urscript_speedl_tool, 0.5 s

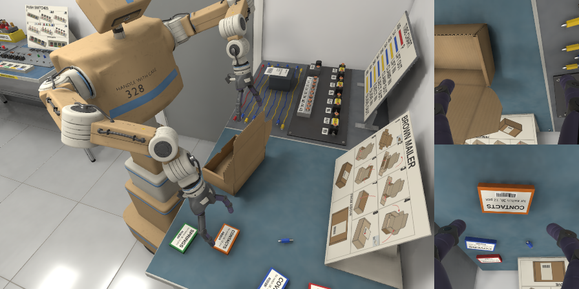R -45 718 415, 39 90 -21, 48 0 88, 100, tips 0 -59 146, 0 58 147. L 77 639 857, 15 94 -30, 61 15 78, 126, tips 0 74 146, 0 -74 147. Base. Camera 1643, -5 69 73, 100 8 0

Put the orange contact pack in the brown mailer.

speedl(in_tool([0.029, 0.000, 0.101, 0.00, 0.00, 0.00]), a=5) # right
rq_move(52) # right
set_thumb([0.000, 0.000, 0.000]) # right
set_index([0.000, 0.000, 0.000]) # right
speedl(in_tool([0.000, 0.000, 0.000, 0.00, 0.00, 0.00]), a=5) # left
rq_move(0) # left
set_thumb([0.000, 0.000, 0.000]) # left
set_index([0.000, 0.000, 0.000]) # left
set_base([0.000, 0.000, 0.000])
